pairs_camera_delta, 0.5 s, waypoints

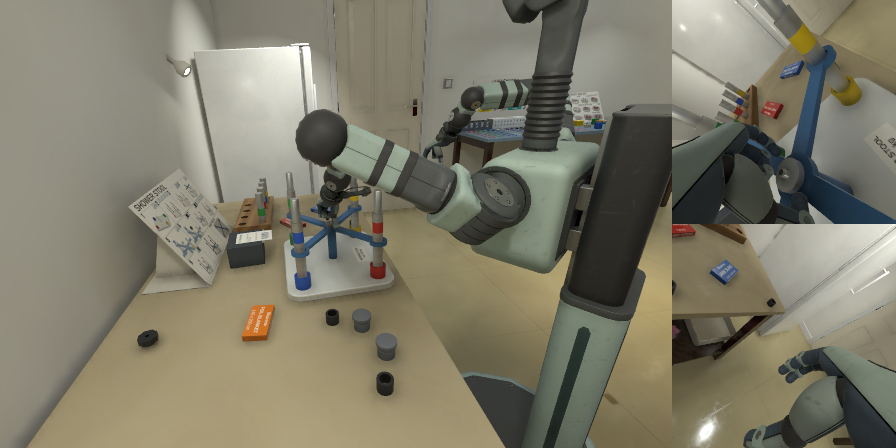R 361 -216 1208, 6 92 39, -48 -31 82, 64, tips 12 0 105, 20 77 105, 5 77 106, -9 34 55. L -15 1 978, 4 90 43, 38 39 -84, 30, tips 13 -10 91, 13 -68 91, 5 -37 57, -9 -34 51. Base. Camera 521, -5 -92 -40

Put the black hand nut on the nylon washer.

R: position x=+0 y=+0 z=+0 grip=+1 thumb thumb_x=+0 thumb_y=+0 thumb_z=+0 index index_x=+0 index_y=+0 index_z=+0 middle middle_x=+0 middle_y=+0 middle_z=+0 ring ring_x=+0 ring_y=+0 ring_z=+0 | L: position x=-1 y=-10 z=-5 rotation rx=+0.0 ry=+0.4 rz=+0.2 grip=-1 thumb thumb_x=+0 thumb_y=-1 thumb_z=+0 index index_x=-1 index_y=+1 index_z=+0 middle middle_x=+0 middle_y=+0 middle_z=+4 ring ring_x=+0 ring_y=+0 ring_z=+4 | base forward=+0 left=+0 turn_left=+0.0
